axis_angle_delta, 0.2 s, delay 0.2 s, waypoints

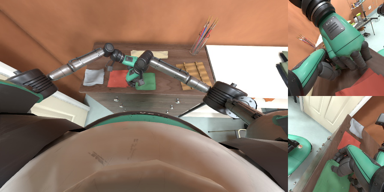R 363 87 177, 1 -24 -97, -3 97 -24, 20, tips 15 30 124, 21 65 126, 4 64 125, -13 65 122, -28 64 110. L 452 89 179, 0 -24 -97, -3 97 -24, 20, tips 15 -30 124, 21 -64 125, 4 -65 125, -12 -61 121, -28 -66 109. Base. Head 6 66. Camera 72 6 718, 38 4 -93, 10 -100 0

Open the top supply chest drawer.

right position: 0.0 0.4 0.2; rotation: 0.99 0.11 0.05 0.6; gripper: 2.3; thumb: 0.0 -0.1 0.0; index: 0.0 0.1 -0.1; middle: 0.0 0.2 0.0; ring: 0.0 0.1 -0.1; little: 0.1 0.4 -0.1
left position: 0.1 0.4 0.2; gripper: 2.2; thumb: 0.0 0.1 0.0; index: 0.0 -0.1 0.0; middle: 0.0 -0.1 0.0; ring: 0.0 -0.5 0.0; little: 0.0 -0.1 0.0
base: 0.0 0.0 0.0
